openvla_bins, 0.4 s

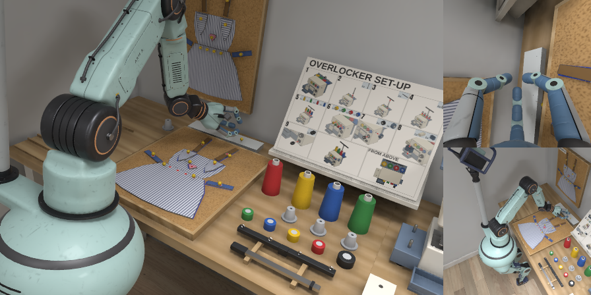R 48 -76 1366, 73 27 63, -56 77 32, 21, tips 0 -19 146, 16 10 146, -16 9 146. Base. Camera 668, 9 -87 -49

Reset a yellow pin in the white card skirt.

131 129 130 154 134 177 39 128 128 128 128 128 128 128 128 128 128 128 128
